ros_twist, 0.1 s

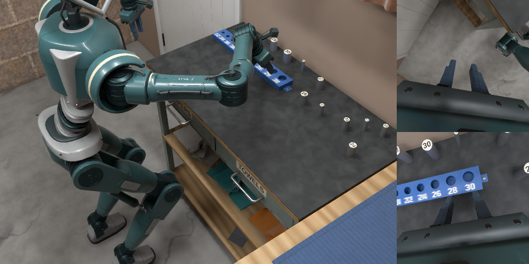R 604 -200 889, 50 2 -87, 1 -100 -1, 40. L 350 335 865, 10 0 -100, -86 -51 -8, 30. Base. Camera -258 -1203 1884, 34 62 -71, 84 -54 -6

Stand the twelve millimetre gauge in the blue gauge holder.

right_twist: {linear: {x: 0.000, y: 0.000, z: 0.000}, angular: {x: 0.00, y: 0.00, z: 0.00}}
right_gripper: {position: 0.040}
left_twist: {linear: {x: 0.000, y: 0.000, z: 0.000}, angular: {x: 0.00, y: 0.00, z: 0.00}}
left_gripper: {position: 0.030}
cmd_vel: {linear: {x: 0.033, y: -0.001}, angular: {z: -0.01}}
